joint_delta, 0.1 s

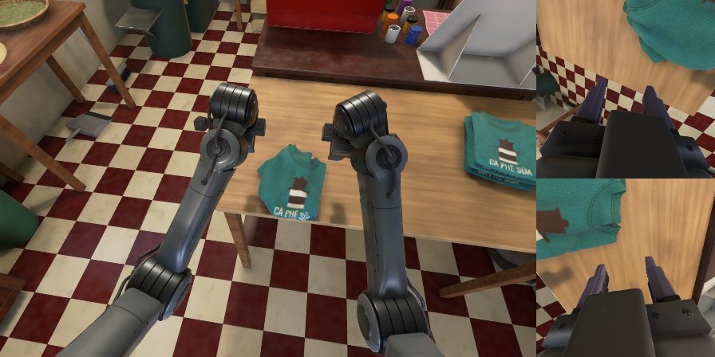R joints 41 -7 -10 86 -21 -103 -58, 665 -102 933, 44 0 -90, 90 1 44, 57. L joints 41 -2 -19 89 12 -103 -82, 659 117 932, 44 0 -90, -90 -1 -44, 57. Torso joints 317. Base. Head 8 58. Camera 228 10 1435, 53 7 -85, 14 -99 0

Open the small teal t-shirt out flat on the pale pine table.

R525483524433505481485498 L527476507428496480500498 B500500500 E499500
